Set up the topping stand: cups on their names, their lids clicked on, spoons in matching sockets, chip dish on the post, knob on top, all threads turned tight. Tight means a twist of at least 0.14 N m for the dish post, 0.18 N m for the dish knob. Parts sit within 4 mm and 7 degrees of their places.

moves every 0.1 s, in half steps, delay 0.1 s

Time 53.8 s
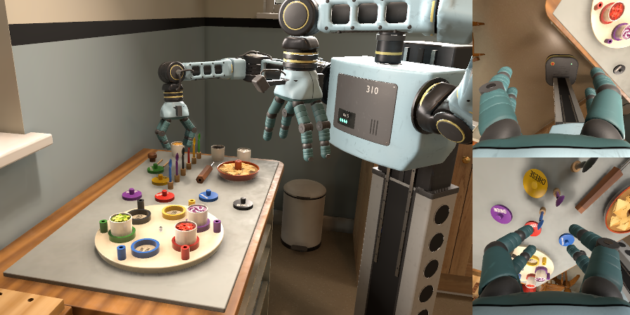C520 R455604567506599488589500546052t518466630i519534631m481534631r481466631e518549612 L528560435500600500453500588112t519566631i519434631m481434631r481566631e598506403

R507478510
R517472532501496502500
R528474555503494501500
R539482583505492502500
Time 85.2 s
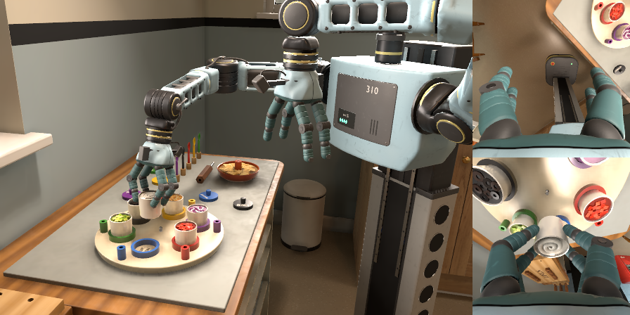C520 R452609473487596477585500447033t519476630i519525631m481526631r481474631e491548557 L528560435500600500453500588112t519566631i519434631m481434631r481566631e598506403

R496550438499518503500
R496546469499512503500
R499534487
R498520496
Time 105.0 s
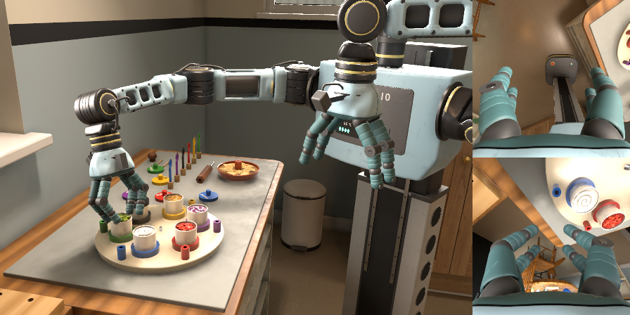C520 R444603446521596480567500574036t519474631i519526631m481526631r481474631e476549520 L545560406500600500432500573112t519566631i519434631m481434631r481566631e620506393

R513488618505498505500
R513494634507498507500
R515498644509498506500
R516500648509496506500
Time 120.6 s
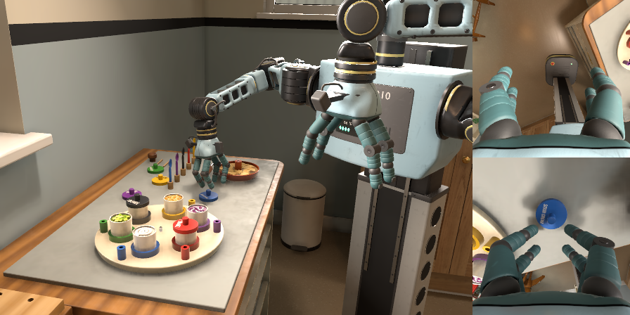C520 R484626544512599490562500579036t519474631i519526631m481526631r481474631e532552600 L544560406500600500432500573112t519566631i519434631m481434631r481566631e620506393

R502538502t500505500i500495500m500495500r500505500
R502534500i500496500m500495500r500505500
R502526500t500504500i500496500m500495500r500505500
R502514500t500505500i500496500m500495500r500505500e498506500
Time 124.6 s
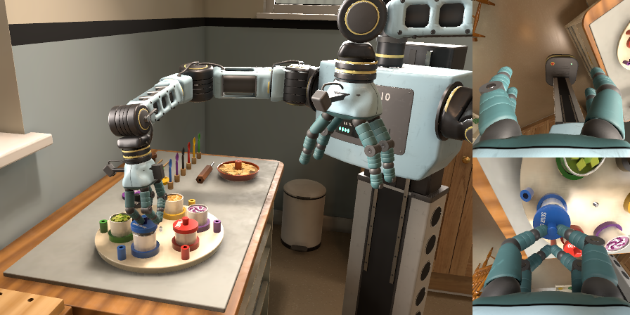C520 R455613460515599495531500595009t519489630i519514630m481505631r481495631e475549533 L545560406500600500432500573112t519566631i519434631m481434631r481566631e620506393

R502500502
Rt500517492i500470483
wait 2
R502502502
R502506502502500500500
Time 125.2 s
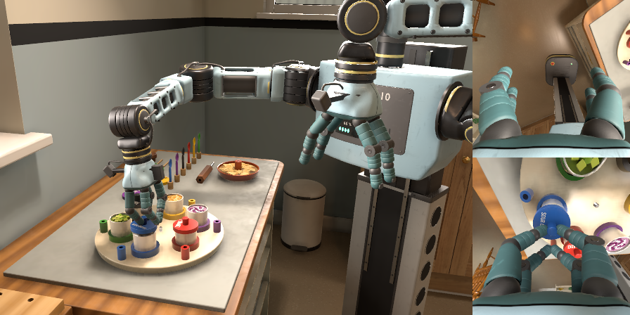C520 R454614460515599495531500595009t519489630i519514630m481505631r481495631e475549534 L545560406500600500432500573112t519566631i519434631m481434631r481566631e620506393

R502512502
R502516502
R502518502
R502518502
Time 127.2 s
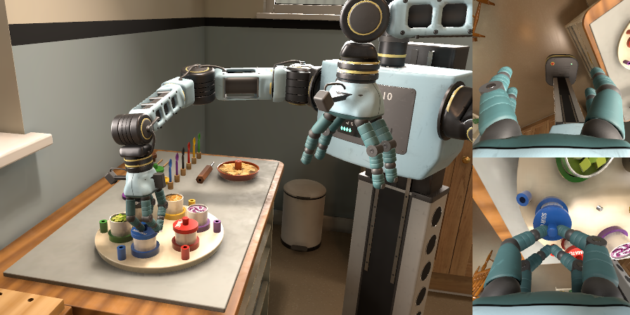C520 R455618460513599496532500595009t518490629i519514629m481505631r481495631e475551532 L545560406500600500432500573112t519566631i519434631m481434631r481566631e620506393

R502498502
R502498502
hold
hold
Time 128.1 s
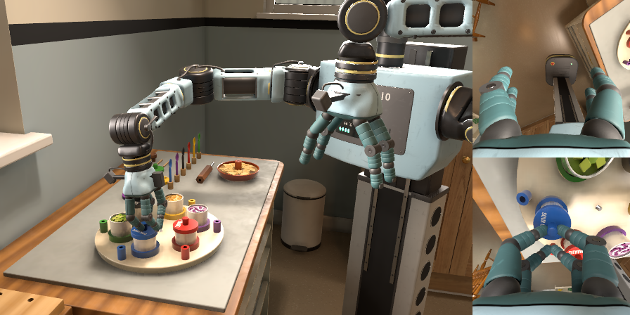C520 R454618460515599496531499595010t518489629i519515630m481506631r481494631e475551533 L545560406500600500432500573112t519566631i519434631m481434631r481566631e620506393

Rt500495500i500505500m500505500r500495500
R502498502t500484501i500516501m500519500r500481500
R502488502
R502474502t500486501i500514501m500515500
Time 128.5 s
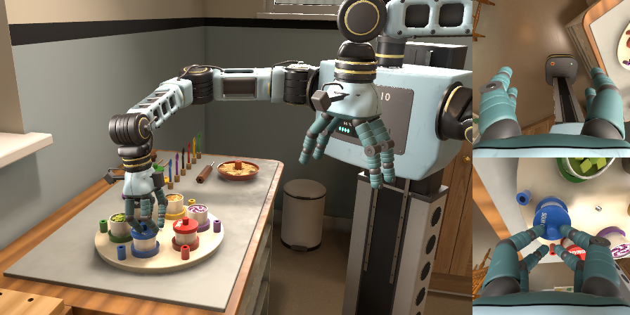C520 R454618460515599496530499595028t518479630i519523630m481515631r481485631e475551533 L545560406500600500432500573112t519566631i519434631m481434631r481566631e620506393

R499452504498502500500t500496501i500503501
R492434512500504502500t500501501i500496501r500497500
R472432535500506502500t500503500i500495500
R448442560501510504500
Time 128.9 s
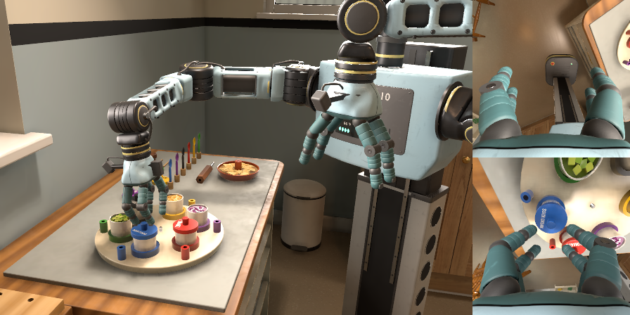C520 R453610461514599495531500595041t518472631i519529632m481526631r481474631e475549534 L545560406500600500432500573112t519566631i519434631m481434631r481566631e620506393

R425462582501512504500
R412480599503514506500e506492546
R409496607503514506500e505492542
R412504613503514508500e505498542
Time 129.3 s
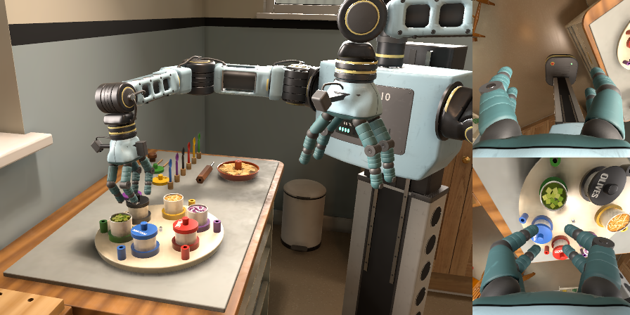C520 R441604474512599495537500593037t518474631i519527631m481526631r481474631e475547541 L545560406500600500432500573112t519566631i519434631m481434631r481566631e620506393

R421508619503514508500
R431510628503514508500
R447510635503514506500
R459510639505514505500
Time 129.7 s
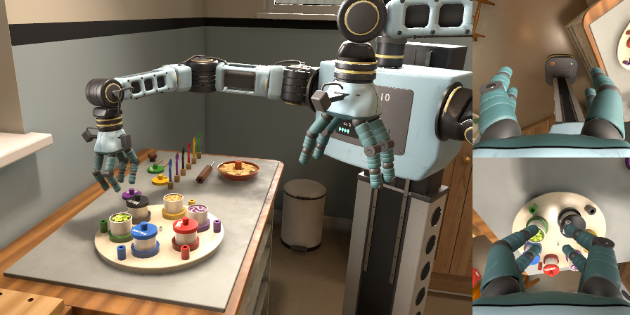C520 R428606494508600495545500589037t518474631i519527631m481526631r481474631e477547550 L544560406500600500432500573112t519566631i519434631m481434631r481566631e620506393

R478510642505514505500
R493510643505514507500
R505514643505514507500
R513522642505516505500
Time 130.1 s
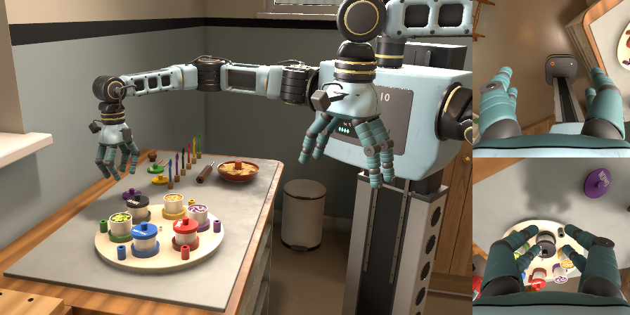C520 R424608517505600497552500586037t518474631i519527631m481526631r481474631e482548563 L544560406500600500432500573112t519566631i519434631m481434631r481566631e620506393

R515540631505514505500
R514558615503514506500
R511572585503512504500
R508574557503510504500
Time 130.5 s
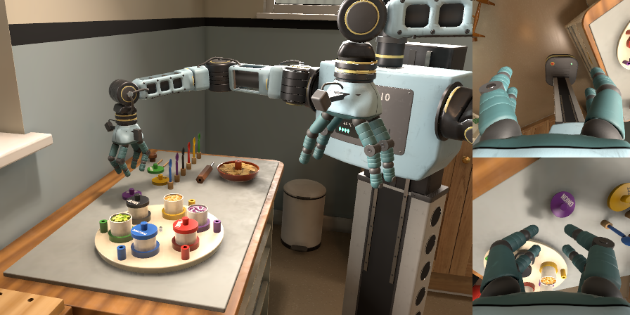C520 R425615538501600498558500581037t518474631i519527631m481526631r481474631e490551576 L545560406500600500432500573112t519566631i519434631m481434631r481566631e620506393

R507564531
R505548515502504502500
R503528506
R502514502
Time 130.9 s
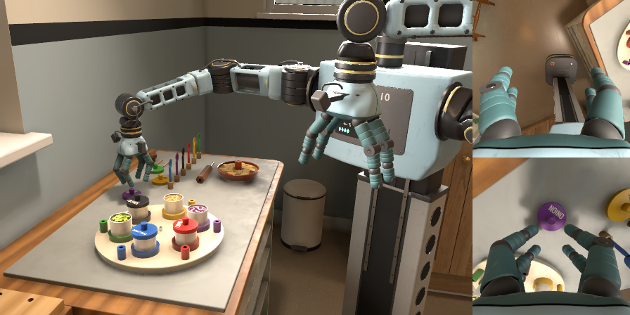C520 R426625543501600500561500579037t518474631i519527631m481526631r481474631e492552578 L544560406500600500432500573112t519566631i519434631m481434631r481566631e620506393

hold
R504500499
hold
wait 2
R502498500
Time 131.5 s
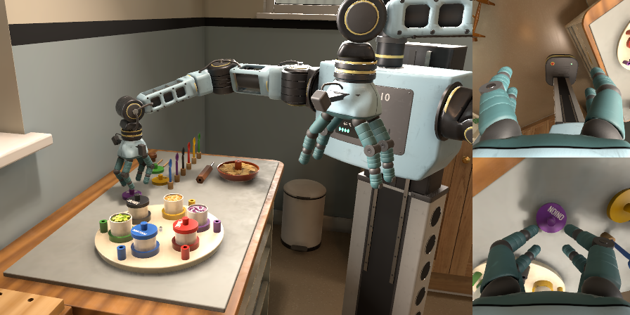C520 R426626543500600500562500579037t518474631i519527631m481526631r481474631e492552578 L544560406500600500432500573112t519566631i519434631m481434631r481566631e620506393

R502500500t500504500i500495500m500495500r500505500
R502508500
R502520502500502502500t500504500i500495500m500495500r500505500
R502530502t500504500i500495500m500495500r500505500
R502536500t500504500i500495500m500495500r500505500
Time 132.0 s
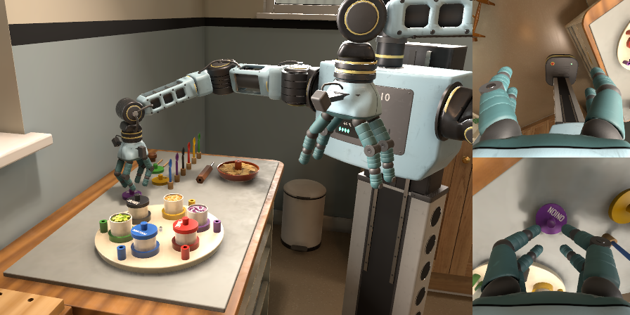C520 R426629544500600500562500578029t518478631i519522631m481522631r481479631e491552578 L544560406500600500432500573112t519566631i519434631m481434631r481566631e620506393

R504532499t500504500i500495500m500495500r500505500
R504526499t500504500i500495500m500495500r500505500
Rt500504500i500495500m500495500r500505500
Rt500504500i500495500m500495500r500505500
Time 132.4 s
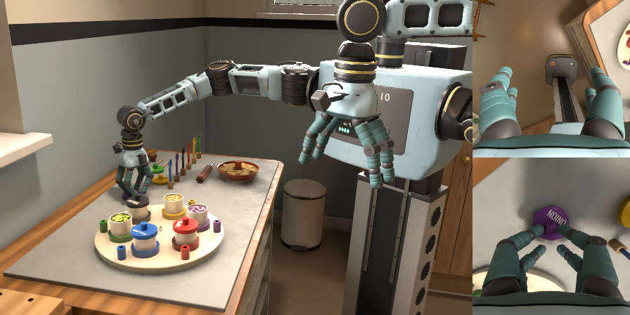C520 R426634543500600500562500578018t518483631i519517631m481516631r481484631e491553577 L544560406500600500432500573112t519566631i519434631m481434631r481566631e620506393

Rt500504500i500495500m500495500r500505500
Rt500504500i500495500m500495500r500505500
Rt500499500i500501500m500495500r500505500
Rm500495500r500505500
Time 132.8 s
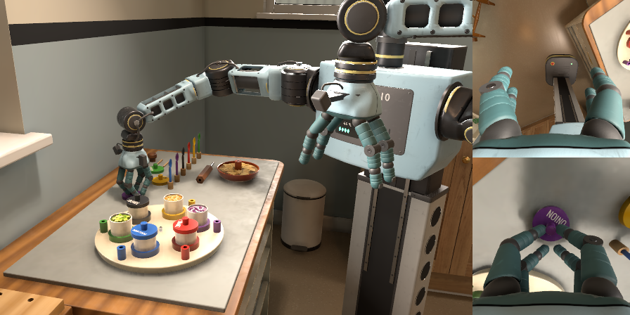C520 R426634543500600500562500578012t518485631i519514632m481511631r481489631e490553576 L545560406500600500432500573112t519566631i519434631m481434631r481566631e620506393

R502500500i500500499m500495500r500505500
Rt500504499i500493498m500495498r500505498
Rt500513495i500481492m500484491r500516491
Rt500520491i500471484m500475483r500525483
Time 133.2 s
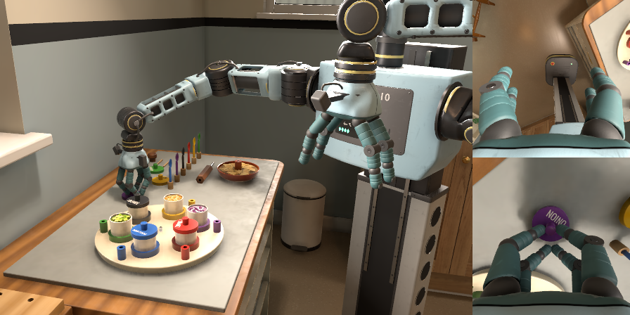C520 R426634543500600500562500578012t518485631i519513631m481507631r481494631e490553576 L544560406500600500432500573112t519566631i519434631m481434631r481566631e620506393

Rt500521490i500469482m500473481r500527481
hold
R504496499
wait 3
R504486499500498500500
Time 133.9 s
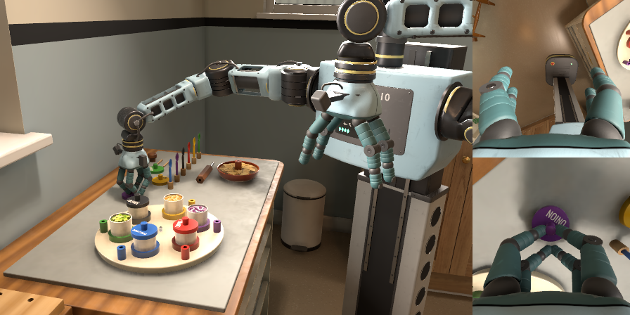C520 R426634543500600500562500578009t518487630i519512631m481505630r481495630e490553576 L544560406500600500432500573112t519566631i519434631m481434631r481566631e620506393

R506472497500496500500
R516454487500490500500
R530442474500484500500
R551436456500478500500
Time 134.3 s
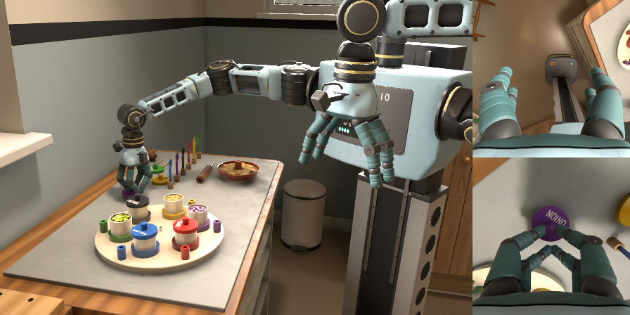C520 R427631543500600500561500580009t518487630i519512631m481505630r481495630e491552578 L544560406500600500432500573112t519566631i519434631m481434631r481566631e620506393

R571436439500474500500
R586440424500470500500
R599446414500468500500
R604454409502466498500
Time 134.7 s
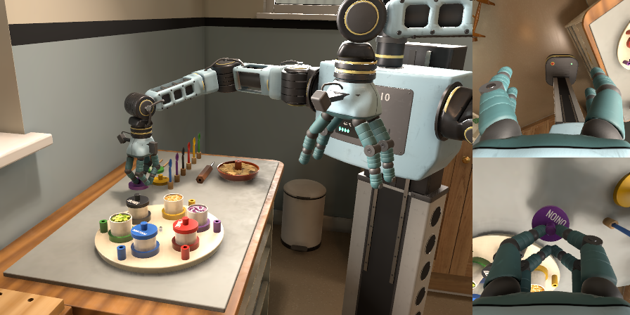C520 R436621534499600500549501587009t518487630i519512631m481505630r481495630e495551582 L544560406500600500432500573112t519566631i519434631m481434631r481566631e620506393

R607458406500466498500
R607460404500466498500
R609460404500466498500
R609460404500466498500
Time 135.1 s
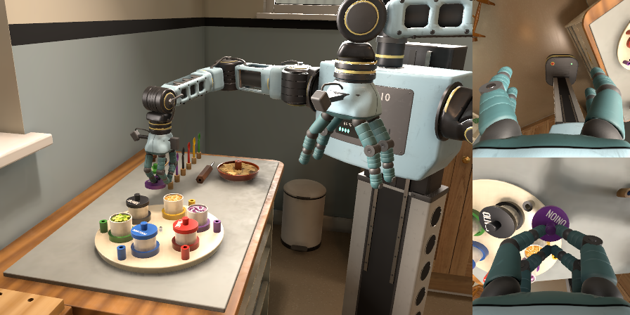C520 R452614519499600500532500595009t518487630i519512631m481505630r481495630e496551582 L544560406500600500432500573112t519566631i519434631m481434631r481566631e620506393

R609462404500466498500
R609472406500466498500e459494452
R604486411500468498500e455490443 Le500496500
R588510424499472496500e460492444
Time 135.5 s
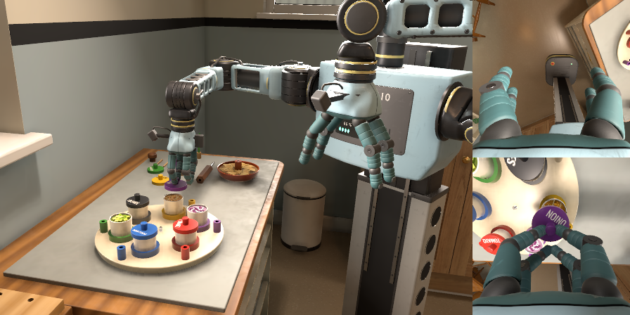C520 R469608504499600500514500599009t518487630i519512631m481505630r481495630e491550577 L544560406500600500432500573112t519566631i519434631m481434631r481566631e620506393

R569530441500476498500e465498449
R544538464500482498500e478502465
R525536481e488504480
R511526494e494504491
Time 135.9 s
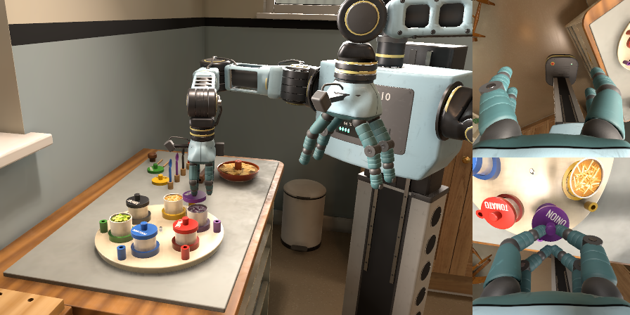C520 R481611493499600501499499600009t518487630i519512631m481505630r481495630e485550569 L545561406500600500432500573112t519566631i519434631m481434631r481566631e620506393

Re497502496
hold
R502502500
hold
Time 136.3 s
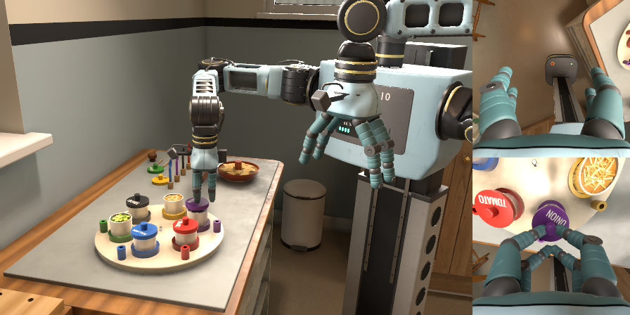C520 R483614492500600500497500600009t518487630i519512631m481505630r481495630e484550568 L545560406500600500432500573112t519566631i519434631m481434631r481566631e620506393

hold
hold
R502502502
R505506503500498502500
R505512503
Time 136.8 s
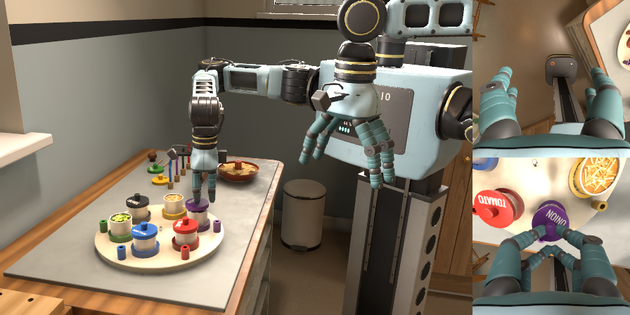C520 R483615492500600500497500600009t518487630i519512631m481505630r481495630e484550568 L545560406500600500432500573112t519566631i519434631m481434631r481566631e620506393

R504516501
R502520502
R502518500
R502514502
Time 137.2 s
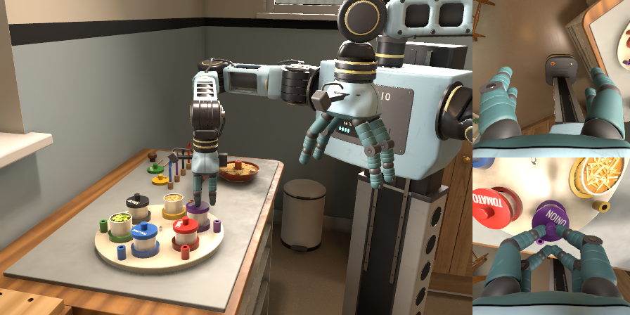C520 R483617492499600500497500600009t518487630i519512631m481505630r481495630e484551568 L545560406500600500432500573112t519566631i519434631m481434631r481566631e620506393

hold
hold
hold
R502512502
R502518502
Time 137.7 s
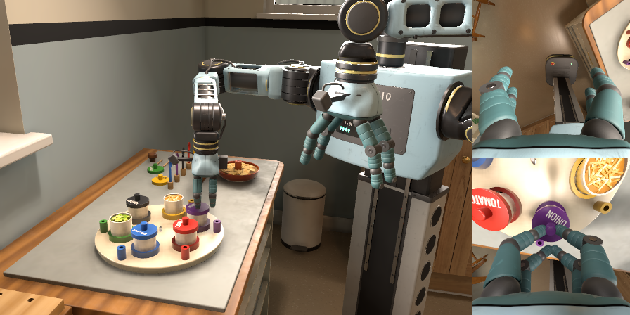C520 R483618492498600500497500600009t518487630i519512630m481505630r481495630e484551568 L545560406500600500432500573112t519566631i519434631m481434631r481566631e620506393

R502524502
R500528502
R502528502
R502530502
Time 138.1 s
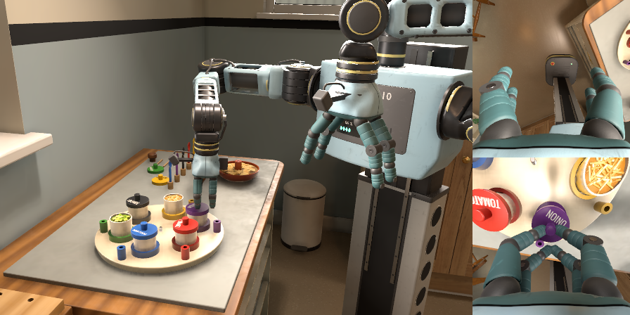C520 R483619492497600500497500600008t518487630i519512630m481505630r481495630e484551567 L545560406500600500432500573112t519566631i519434631m481434631r481566631e620506393

hold
R500528502
R500520502
R500512502
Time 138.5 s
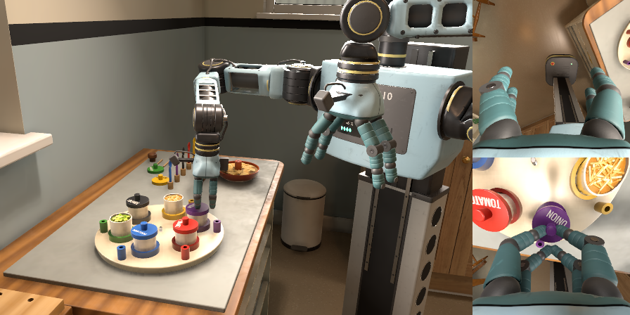C520 R483619492496600500497500600008t518488629i519512629m481505630r481495630e484551567 L545560406500600500432500573112t519566631i519434631m481434631r481566631e620506393

R500504502
R500500502
R502498502
hold
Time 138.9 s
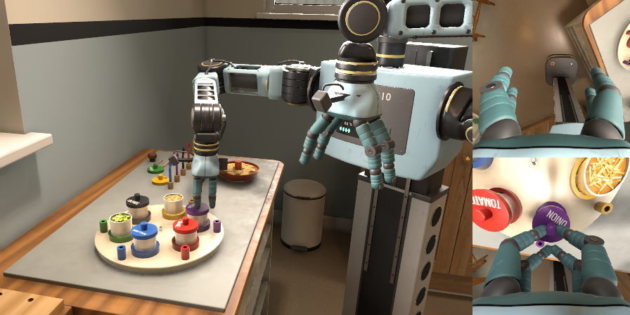C520 R483619492498600500497500600009t518488629i519512630m481505630r481495630e484551567 L545561406500600500432500573112t519566631i519434631m481434631r481566631e620506393

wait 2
R502502502t500514494i500477489m500480488r500520488
R502502502500498500500t500505498i500492497m500493497r500507497
Rt500499500i500501500m500501500r500499500
Rt500497500i500503500m500503500r500497500
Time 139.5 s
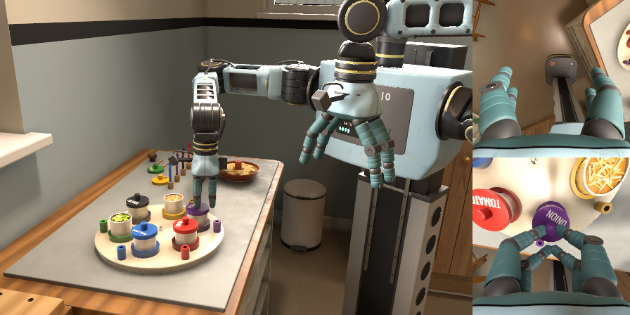C520 R483618492499600500496500600009t518487630i519512630m481505630r481495630e484551567 L545560406500600500432500573112t519566631i519434631m481434631r481566631e620506393

Rt500495500i500505500m500505500r500495500
R502498502t500485500i500515500m500518500r500482500
R502488502t500483501i500518501r500482501
R502474500t500483501i500518501m500515501
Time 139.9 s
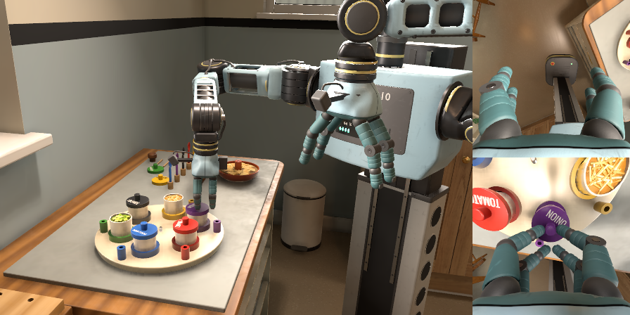C520 R483619492499600500496500600020t518481630i519517630m481511630r481489630e484551568 L545560406500600500432500573112t519566631i519434631m481434631r481566631e620506393

R502450502500508498500t500497500i500505500
R501434508500516498500t500504500i500498500
R500428524500530498500r500498500
R500436545500540498500m500501500
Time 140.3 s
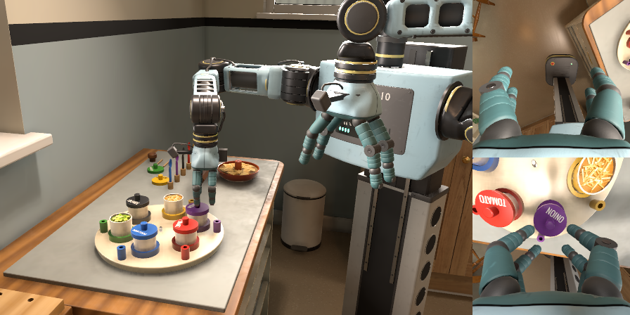C520 R483612493499600500499500600045t518469631i519530631m481526631r481475631e485550569 L544560406500600500432500573112t519566631i519434631m481434631r481566631e620506393

R499456565501548496500
R498476582501550496500
R496492590501552496500
R494498592499552496500e580516573
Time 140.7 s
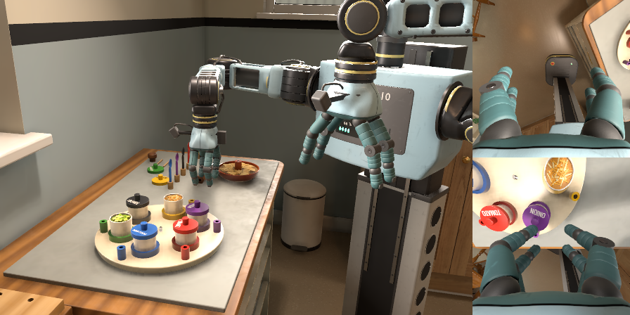C520 R482604502501600500523500597038t518473631i519527631m481526631r481474631e491550578 L545560406500600500432500573112t519566631i519434631m481434631r481566631e620506393

R492502593499552496500e583520571
R490502591499550496500e584524562
R488502592499550496500e585522554
R485502590499550496500
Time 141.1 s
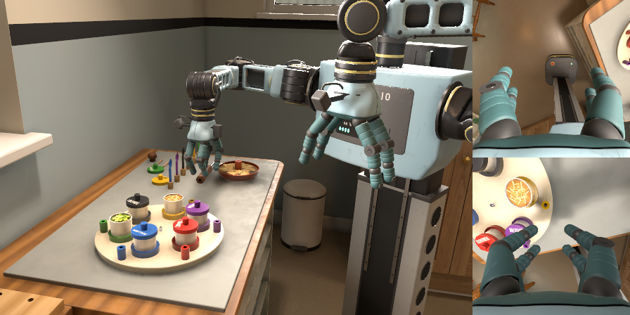C520 R481604517503600498551500586038t518473631i519527631m481526631r481474631e505553590 L545560406500600500432500573112t519566631i519434631m481434631r481566631e620506393

R481502591500552498500
R477502589500552498500
R473502588498552498500
R469502587498550498500
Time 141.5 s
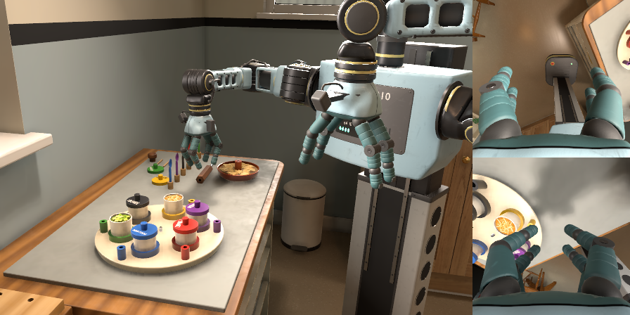C520 R477604531504600496573500568038t518473631i519527631m481526631r481474631e518555596 L545560406500600500432500573112t519566631i519434631m481434631r481566631e620506393

R462502584498550498500e543506513
R457502581498552498500e532506509
R453502577498552498500e519506505
R446502572498552500500e508508501
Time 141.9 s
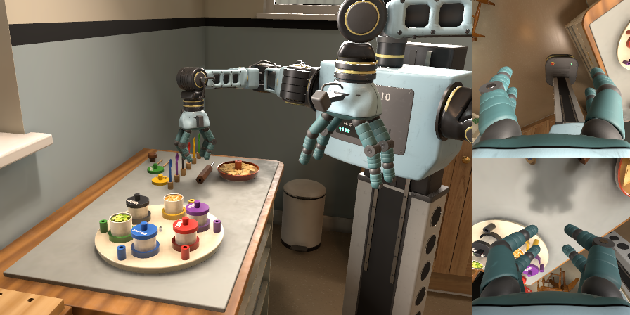C520 R471605545504600492590500544038t518473631i519527631m481526631r481474631e527556599 L545560406500600500432500573112t519566631i519434631m481434631r481566631e620506393

R441502567498550500500
R436502562498550500500
R431502557498550500500
R428502553498552500500
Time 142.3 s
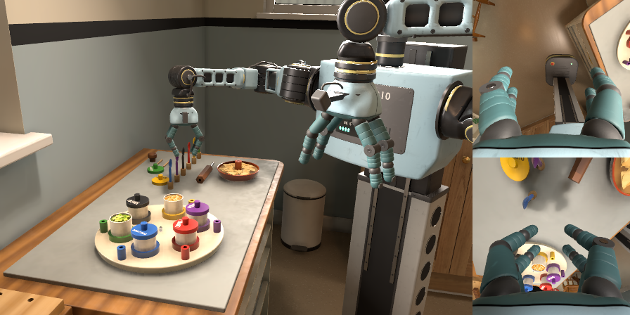C520 R461605556502599490599499517038t518473631i519527631m481526631r481474631e527557599 L544560406500600500432500573112t519566631i519434631m481434631r481566631e620505393

R425500550498552502500e461498488
R425502550498552502500e459500487
R427508547498552502500e461500487
R431520545498552502500e463498486
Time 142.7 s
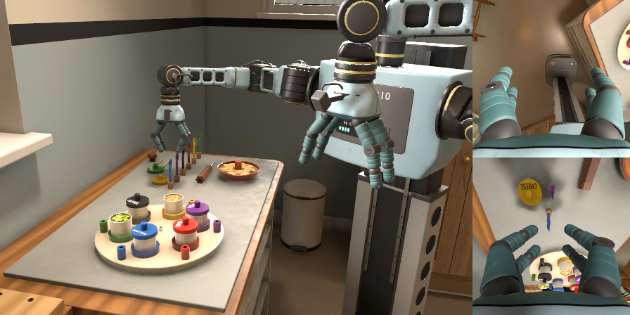C520 R449606565500599488599499488038t518473631i519527631m481526631r481473631e521556597 L544560406500600500432500573112t519566631i519434631m481434631r481566631e620506393

R443542536499552504500e472500489
R456562528499550504500e480502491
R473574517499550504500e487506494
R486578511499548504500
